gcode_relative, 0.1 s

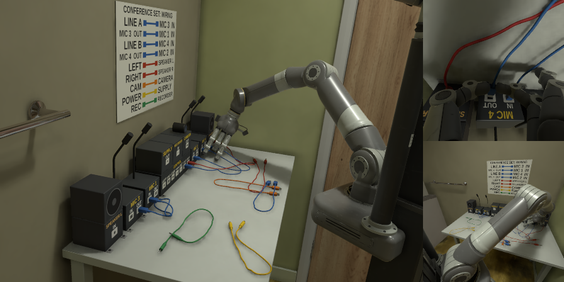R 798 49 32, 26 30 -92, -68 73 5, 10, tips 0 -19 158, 30 94 176, 0 14 160, -30 95 176. Camera -430 1059 574, 74 -60 -30, -61 -79 7

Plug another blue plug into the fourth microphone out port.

G91 G1 X1.9 Y1.3 Z-0.1 A0.0 B0.0 C0.0 S0.0
